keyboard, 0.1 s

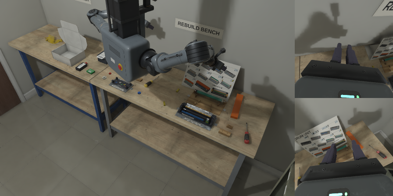R 473 892 1278, 61 64 46, 61 0 -80, 49. L 19 893 1886, 61 64 46, 60 0 -80, 18. Base. Camera 1316, -1 67 74, 100 2 0

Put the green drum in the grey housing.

B -7 -2 -3.2
